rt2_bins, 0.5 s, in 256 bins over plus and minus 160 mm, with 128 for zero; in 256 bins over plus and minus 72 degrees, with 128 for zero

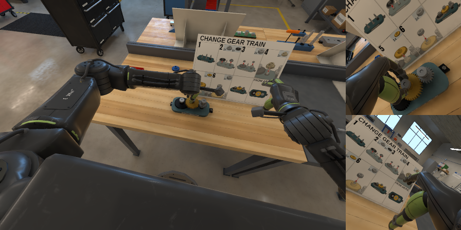R 474 -266 178, 51 -3 -86, 86 -6 51, 96, tips 15 -12 123, 23 106 124, 6 106 125, -10 40 66, -21 39 60. L 504 0 73, 0 0 -100, -100 7 0, 16, tips 9 -29 123, 22 -59 124, 8 -59 125, -12 -55 122, -27 -57 109. Base. Head 12 58. Camera 90 14 568, 52 11 -85, 21 -98 0

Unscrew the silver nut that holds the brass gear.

0 128 128 128 128 128 128 0 128 128 128 128 128 128 128 128 128 128 128 128 128 128 128 129 128 128 127 128 136 255 128 128 127 128 129 127 128 125 130 128 128 128 128 128 128 128 128 128 128 128
